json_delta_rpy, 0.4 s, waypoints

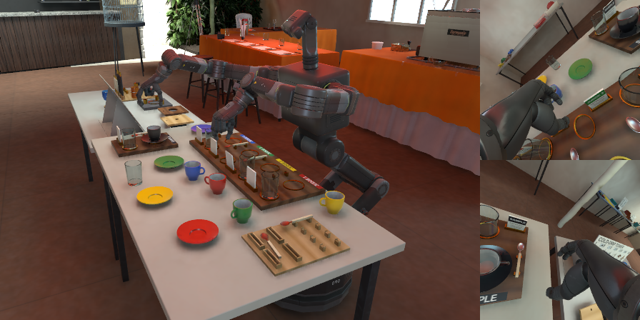R 620 -417 153, 0 0 -100, 88 -48 0, 72, tips 15 3 124, 24 90 125, 6 90 125, -10 40 66, -21 39 59. L 481 52 126, 6 1 -100, -100 5 -6, 16, tips 15 -25 124, 15 -69 125, 6 -43 72, -10 -40 64, -21 -39 58. Base. Camera 1048 1266 622, -43 -81 -40, -89 46 1

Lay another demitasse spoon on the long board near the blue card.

{"right": {"position": {"x": 0.0, "y": -0.1, "z": 0.0}, "rotation": {"roll": -0.1, "pitch": 0.0, "yaw": 0.0}, "thumb": {"thumb_x": 0.1, "thumb_y": 0.1, "thumb_z": 0.0}, "index": {"index_x": 0.0, "index_y": 0.2, "index_z": 0.0}, "middle": {"middle_x": -0.1, "middle_y": -0.6, "middle_z": 0.0}, "ring": {"ring_x": 0.0, "ring_y": 0.7, "ring_z": 0.1}, "little": {"little_x": 0.9, "little_y": -0.3, "little_z": -0.3}}, "left": {"position": {"x": -10.1, "y": 142.9, "z": 9.5}, "rotation": {"roll": -0.2, "pitch": 1.1, "yaw": -25.8}, "grip": 0.16, "thumb": {"thumb_x": 0.0, "thumb_y": -0.3, "thumb_z": 0.0}, "index": {"index_x": 0.0, "index_y": 0.7, "index_z": -0.1}, "middle": {"middle_x": 0.0, "middle_y": -0.1, "middle_z": 1.8}, "ring": {"ring_x": 0.0, "ring_y": -0.2, "ring_z": 2.1}, "little": {"little_x": 0.0, "little_y": 0.0, "little_z": 1.0}}, "base": {"forward": 0.0, "left": 0.1, "turn_left": 0.0}}
